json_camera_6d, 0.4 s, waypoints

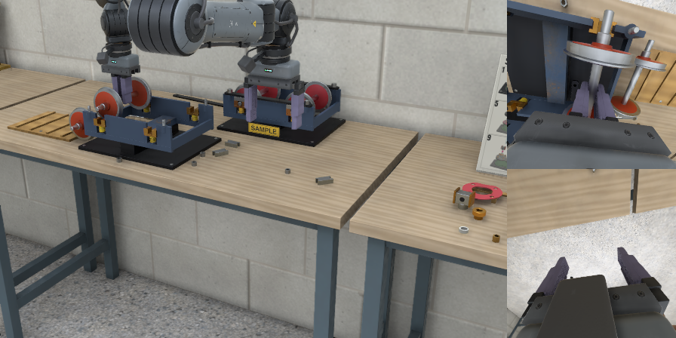R 42 -105 1346, 0 92 39, 88 18 -44, 94. L -359 -195 1786, 1 92 39, -88 -18 44, 15. Base. Camera 638, 0 -92 -39
{"right": {"position": [0.042, -0.105, 1.346], "rotation": [0.472, -0.346, 0.811, 0.882, 0.181, -0.436], "gripper": 0.094}, "left": {"position": [-0.359, -0.195, 1.786], "rotation": [-0.479, 0.345, -0.807, -0.878, -0.180, 0.444], "gripper": 0.015}, "base": [0.000, 0.000, 0.000]}

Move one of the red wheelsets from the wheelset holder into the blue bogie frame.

{"right": {"position": [0.042, -0.106, 1.347], "rotation": [0.472, -0.347, 0.811, 0.882, 0.181, -0.435], "gripper": 0.094}, "left": {"position": [-0.358, -0.184, 1.793], "rotation": [-0.488, 0.345, -0.802, -0.873, -0.185, 0.451], "gripper": 0.007}, "base": [0.000, -0.001, 0.000]}
